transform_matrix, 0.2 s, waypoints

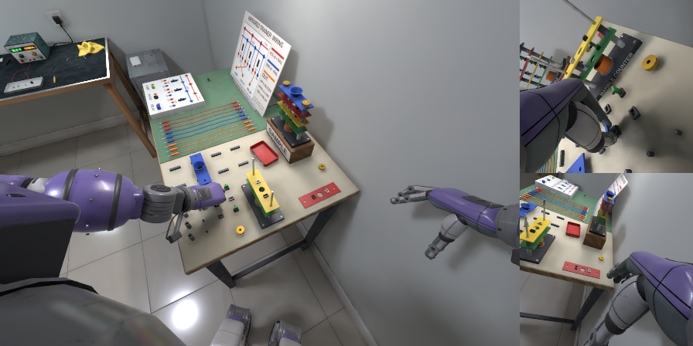R 328 -249 201, -8 16 -98, 91 42 0, 96, tips 15 -12 123, 21 106 124, 4 106 125, -13 107 122. L 339 238 24, 30 19 -93, -63 78 -4, 2, tips 16 -35 124, 16 -58 125, 6 -45 62, -10 -43 55. Base. Camera 93 20 606, 56 16 -82, 27 -96 0
right matrix: -0.416 0.906 -0.076 0.328 0.893 0.423 0.156 -0.249 0.173 -0.003 -0.985 0.201; gripper: 0.096; thumb: 0.015 -0.012 0.123; index: 0.021 0.106 0.124; middle: 0.004 0.106 0.125; ring: -0.013 0.107 0.122
left matrix: -0.718 -0.627 0.303 0.339 -0.599 0.778 0.190 0.238 -0.355 -0.045 -0.934 0.024; gripper: 0.002; thumb: 0.016 -0.035 0.124; index: 0.016 -0.058 0.125; middle: 0.006 -0.045 0.062; ring: -0.010 -0.043 0.055
base: 0.000 0.000 0.000

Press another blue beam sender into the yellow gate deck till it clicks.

right matrix: -0.409 0.910 -0.071 0.328 0.897 0.415 0.154 -0.248 0.169 -0.001 -0.986 0.201
left matrix: -0.713 -0.634 0.300 0.339 -0.606 0.772 0.193 0.238 -0.354 -0.044 -0.934 0.023; gripper: 0.000; thumb: 0.017 -0.051 0.118; index: 0.018 -0.042 0.119; middle: 0.006 -0.045 0.063
